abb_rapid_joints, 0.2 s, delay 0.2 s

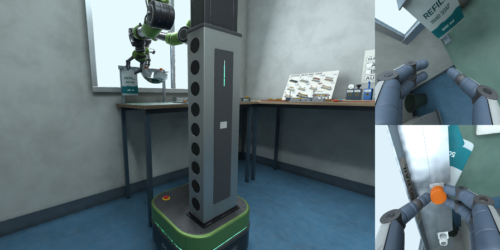R joints -23 29 79 -16 -71 -156, 659 -3 1114, 0 0 -100, -100 2 0, 18, tips 0 -18 144, 12 18 146, -12 17 146. L joints -5 -20 121 18 -80 44, 464 183 1047, 73 15 -66, -39 -70 -59, 32, tips 0 25 146, 12 -24 147, -12 -24 147. Torso joints 836. Base. Camera -779 665 864, 79 -59 -15, -60 -80 -1
T_ROB_R: MoveAbsJ [-23.3,29.0,79.0,-16.1,-71.4,-155.6], vmax, fine, tool0;
T_ROB_R: g_MoveTo 18.4;
T_ROB_R: Set_thumb [0.0,-18.2,144.3];
T_ROB_R: Set_index [11.5,17.9,145.7];
T_ROB_R: Set_middle [-11.5,16.7,145.8];
T_ROB_L: MoveAbsJ [-5.2,-20.5,120.8,18.1,-79.9,44.2], vmax, fine, tool0;
T_ROB_L: g_MoveTo 31.6;
T_ROB_L: Set_thumb [0.0,25.1,145.7];
T_ROB_L: Set_index [11.5,-23.5,146.8];
T_ROB_L: Set_middle [-11.5,-23.6,146.8];
Set_torso [836.0];
Set_base [0.0,0.0,0.0];

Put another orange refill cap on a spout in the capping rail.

T_ROB_R: MoveAbsJ [-26.7,35.5,67.8,-37.1,-88.4,-112.9], vmax, fine, tool0;
T_ROB_R: g_MoveTo 2.7;
T_ROB_R: Set_thumb [0.0,-7.2,140.3];
T_ROB_R: Set_index [11.5,7.6,142.6];
T_ROB_R: Set_middle [-11.5,8.6,142.7];
T_ROB_L: MoveAbsJ [-5.2,-20.4,120.7,18.1,-80.0,44.2], vmax, fine, tool0;
T_ROB_L: g_MoveTo 31.3;
T_ROB_L: Set_index [11.5,-23.1,146.0];
T_ROB_L: Set_middle [-11.5,-24.1,147.0];
Set_base [-0.1,0.1,0.0];
